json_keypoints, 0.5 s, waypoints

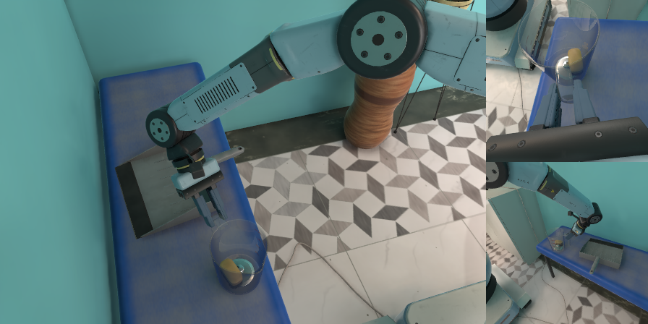R 527 630 581, -64 -21 -74, -32 95 0, 22. Camera 74 695 1342, 60 -17 -78, -27 -96 0
{"arm": {"points": [603.4, 655.4, 669.7, 533.8, 609.8, 580.7, 520.4, 649.4, 580.7]}}

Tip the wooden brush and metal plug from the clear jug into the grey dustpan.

{"arm": {"points": [614.2, 659.9, 727.4, 541.5, 624.5, 638.1, 534.8, 644.2, 638.2]}}
